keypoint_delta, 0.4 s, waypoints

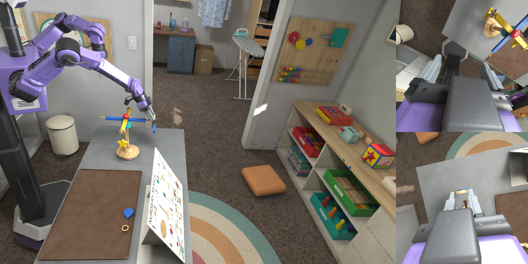R -175 721 1173, 48 88 5, 8 1 -100, 29. L -485 540 1308, 0 100 0, 47 0 -88, 94. Base. Camera 992, 7 56 83, 99 -12 0

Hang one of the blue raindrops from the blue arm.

R497516500503501472499500529 L499500500500499500500499500 B500500500
